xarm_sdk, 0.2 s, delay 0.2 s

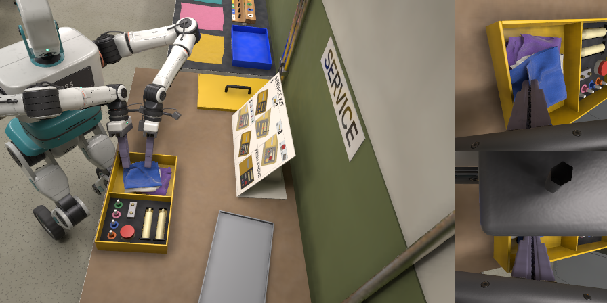R 385 31 48, 49 -31 -82, 48 -69 55, 2. L 439 87 52, 33 -45 -83, 59 -59 55, 2. Base. Camera 1079 -418 1131, -34 54 -77, 75 65 13
right.set_servo_cartesian([384.6, 30.9, 48.0, 146.2, -10.8, 42.1])
right.set_gripper_position(11)
left.set_servo_cartesian([438.6, 86.9, 52.3, 146.4, 3.9, 42.0])
left.set_gripper_position(15)
base.move(0.0, 0.0, 0.0)

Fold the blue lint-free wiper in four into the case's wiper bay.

right.set_servo_cartesian([384.8, 30.0, 48.1, 145.9, -10.9, 42.0])
right.set_gripper_position(91)
left.set_servo_cartesian([438.4, 86.5, 51.9, 145.9, 3.9, 42.4])
left.set_gripper_position(95)
